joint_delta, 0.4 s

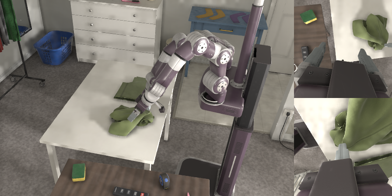R joints -37 58 18 73 -3 27 -50, 444 96 100, 6 1 -100, 100 0 6, 0. L joints 44 6 42 97 58 29 -103, 420 409 298, 50 -8 -86, -17 -99 0, 94. Torso joints 807. Base. Camera 26 1530 1264, 23 -77 -59, -95 -31 3

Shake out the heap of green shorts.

R511523488476522525470540
